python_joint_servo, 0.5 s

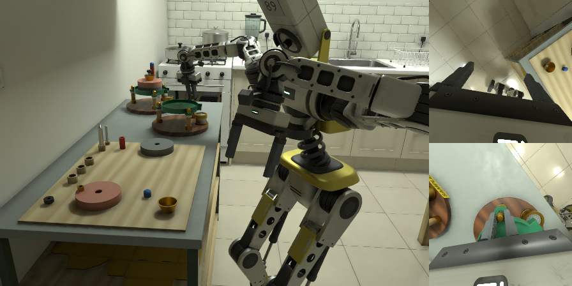R joints 60 118 -76 79 -88 86 112, 113 -713 139, -22 -13 -97, -53 85 1, 18. L joints 129 67 -107 123 97 -91 -114, 395 280 254, 30 6 -95, 21 -98 0, 110. Torso joints 388. Base. Camera 776 880 575, -41 -83 -37, -90 44 2
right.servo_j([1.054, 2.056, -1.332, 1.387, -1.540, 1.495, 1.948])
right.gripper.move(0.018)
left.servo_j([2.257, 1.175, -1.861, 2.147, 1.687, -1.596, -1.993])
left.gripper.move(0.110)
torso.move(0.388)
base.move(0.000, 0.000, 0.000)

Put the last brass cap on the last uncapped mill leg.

right.servo_j([1.055, 2.049, -1.383, 1.392, -1.539, 1.443, 1.960])
right.gripper.move(0.000)
